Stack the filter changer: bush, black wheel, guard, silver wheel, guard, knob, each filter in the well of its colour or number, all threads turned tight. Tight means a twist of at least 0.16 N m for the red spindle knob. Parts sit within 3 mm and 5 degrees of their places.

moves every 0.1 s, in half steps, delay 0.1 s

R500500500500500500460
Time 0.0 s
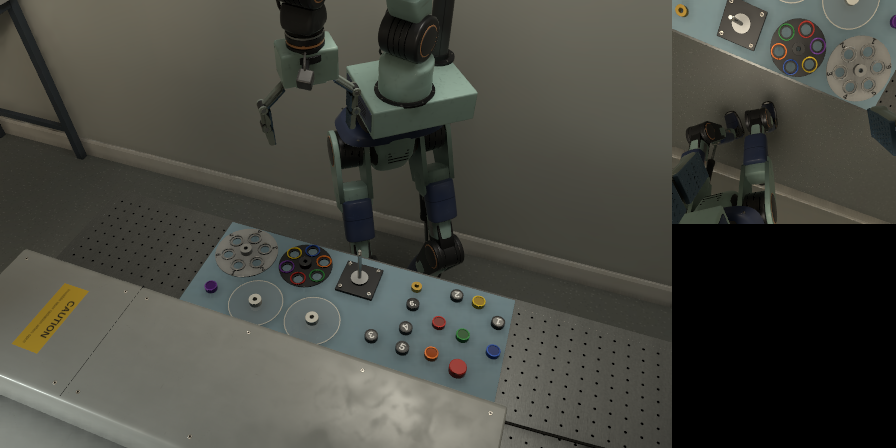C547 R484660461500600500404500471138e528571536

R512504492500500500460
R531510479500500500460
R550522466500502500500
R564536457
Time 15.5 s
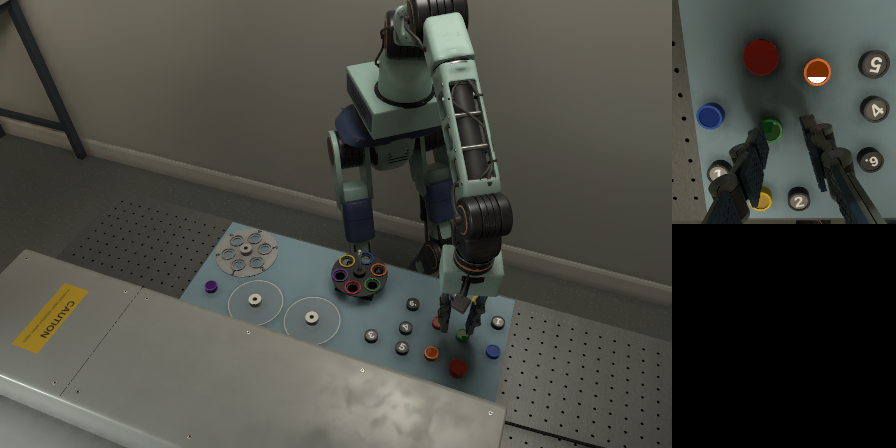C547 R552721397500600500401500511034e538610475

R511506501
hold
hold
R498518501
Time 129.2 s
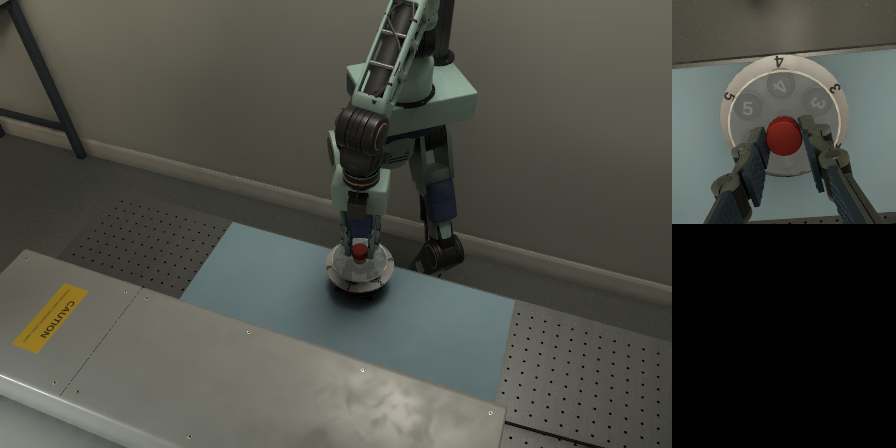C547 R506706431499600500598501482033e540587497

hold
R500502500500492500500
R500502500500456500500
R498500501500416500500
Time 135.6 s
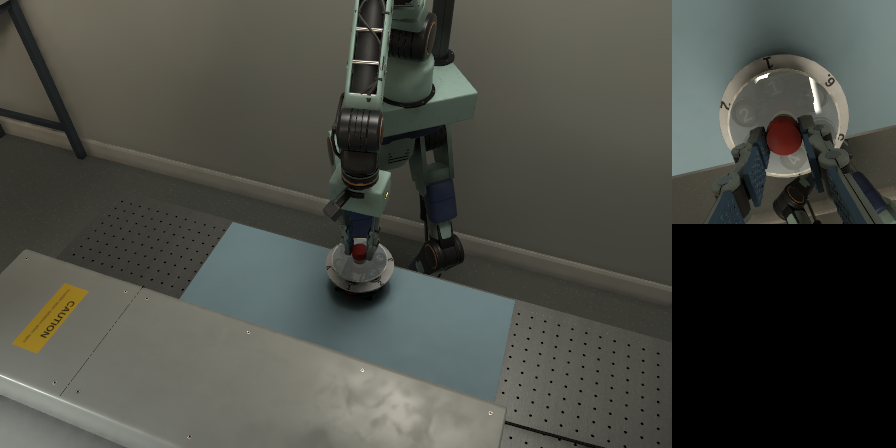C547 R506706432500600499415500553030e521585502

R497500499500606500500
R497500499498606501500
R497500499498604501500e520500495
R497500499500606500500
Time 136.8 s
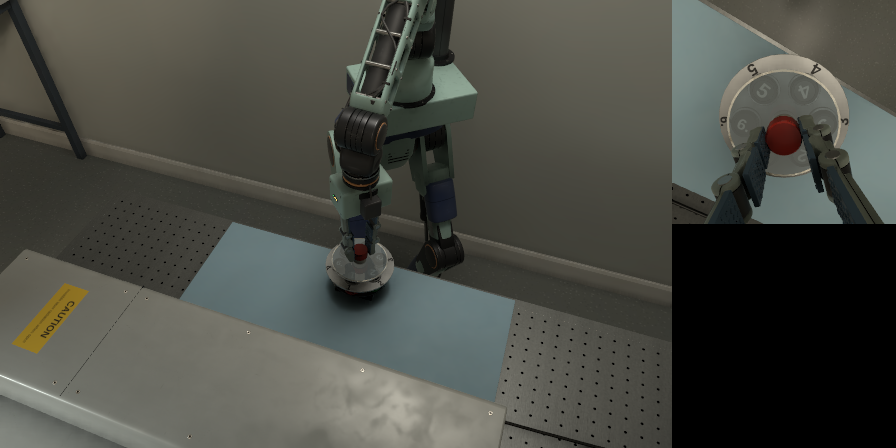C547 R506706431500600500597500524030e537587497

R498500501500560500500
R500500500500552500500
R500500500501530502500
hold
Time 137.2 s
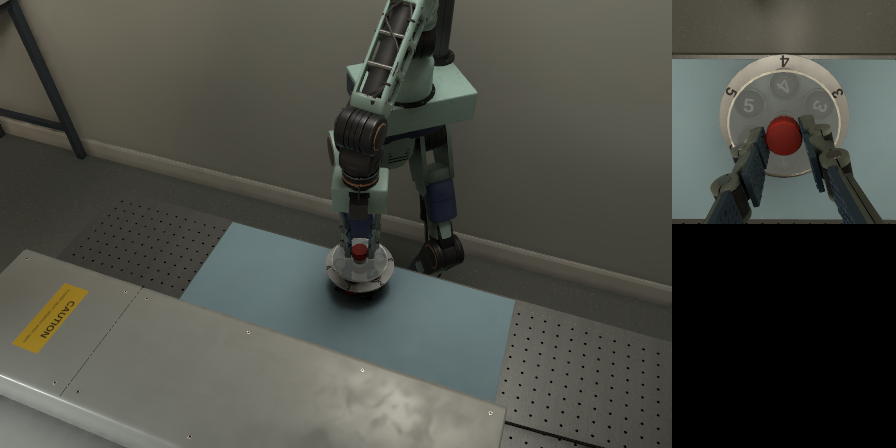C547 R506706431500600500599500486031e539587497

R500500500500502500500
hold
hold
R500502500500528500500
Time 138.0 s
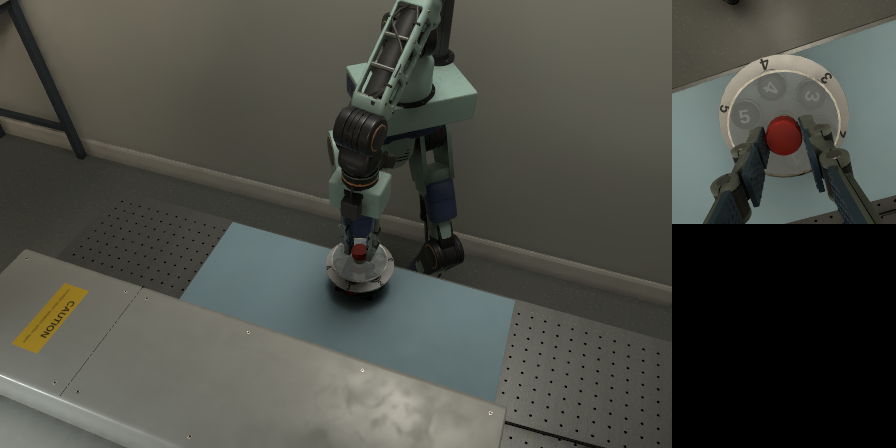C547 R506706431500600500591500458031e544589495

hold
hold
R500500500500502500510
R500500500500502500508
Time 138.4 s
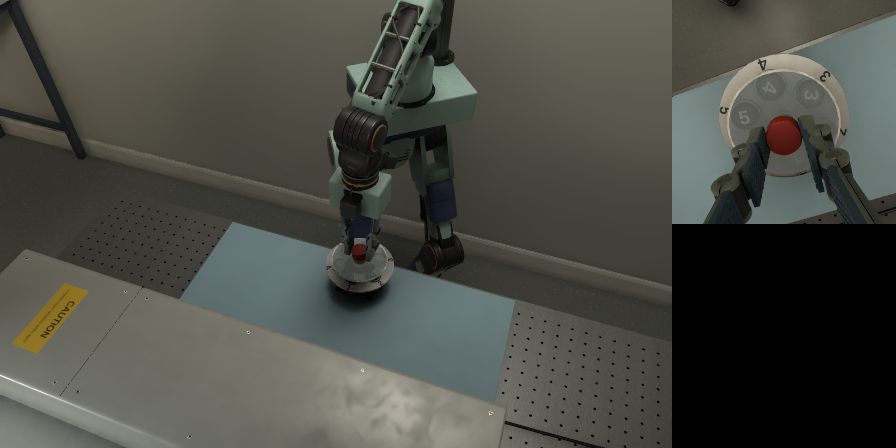C547 R506706431500600500590500457031e544589495

hold
hold
R500498500500498500521
R500480500500488500500e510498505
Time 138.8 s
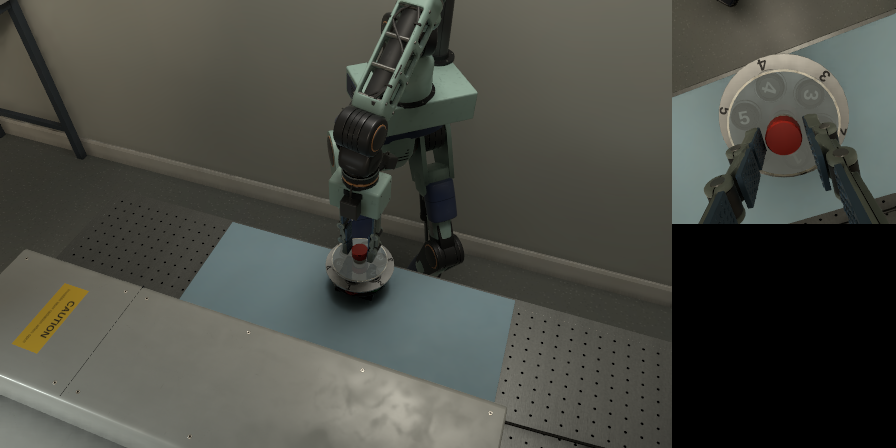C547 R506706431500600500590500457039e544589495

R498460501500476500540e515492512
R500436500500468500540
R499422498500464500540
R498422501501464502540
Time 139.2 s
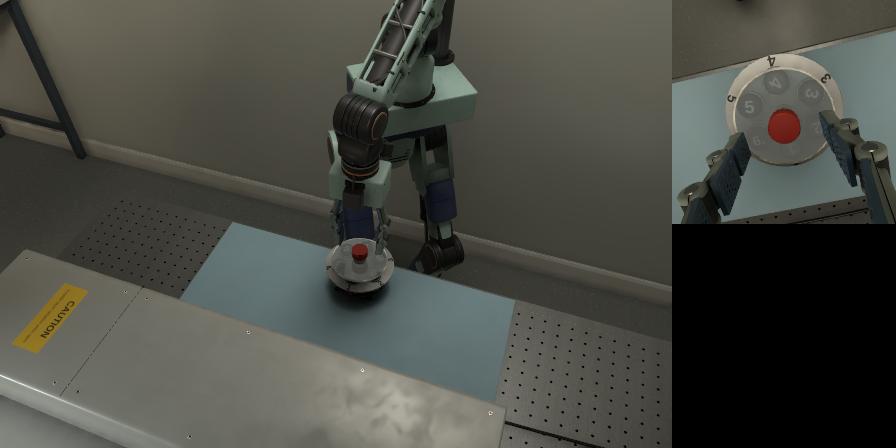C547 R506695431500600500597500475083e545585500

R500430500501464502540
R502448499502470499534
R500468500502480499500
R497486499500490500500
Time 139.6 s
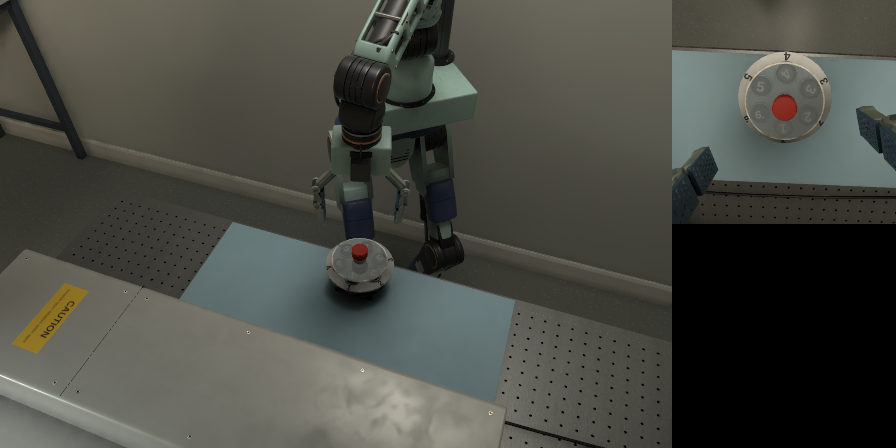C547 R506683432499600500600501497132e544582505

hold
R500500500
hold
hold
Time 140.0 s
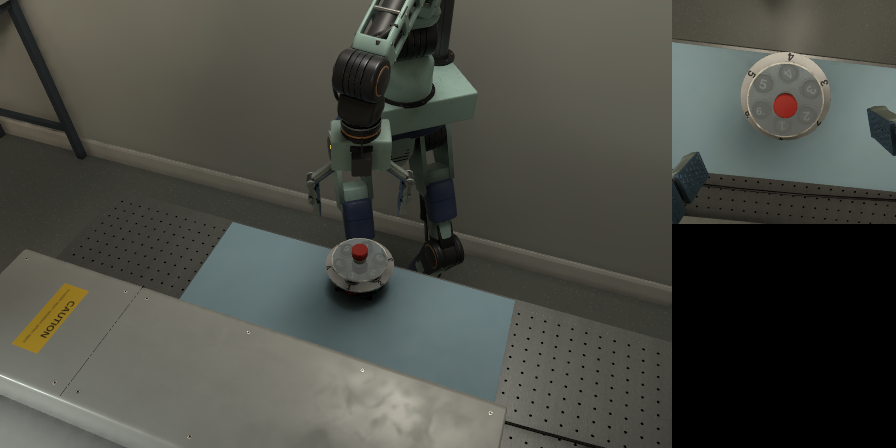C547 R506681431499600500600501501138e544582505

hold
hold
hold
hold
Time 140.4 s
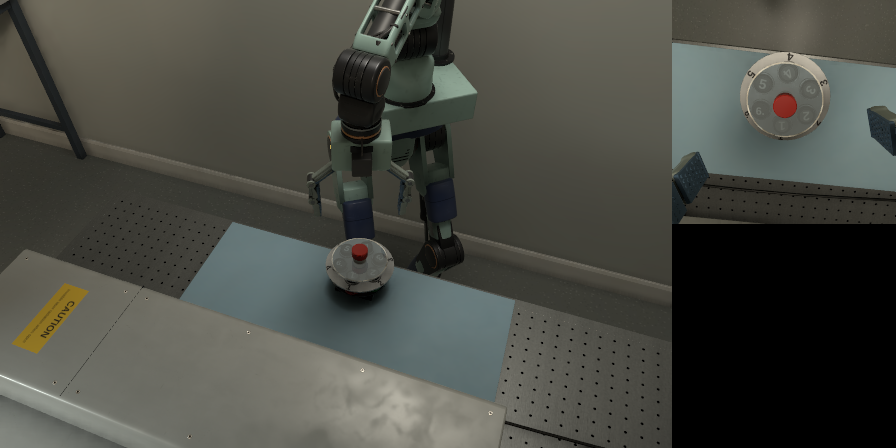C547 R506681431499600500600501501138e544582505

hold
hold
hold
hold
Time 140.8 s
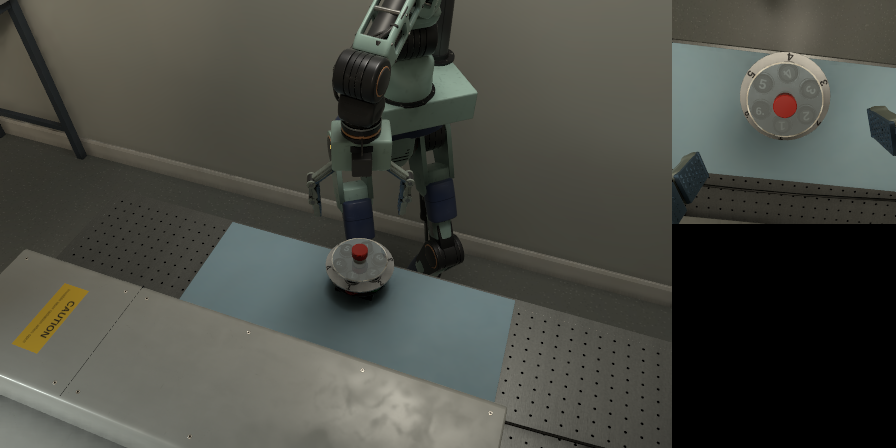C547 R506681431499600500600501501138e544582505

done
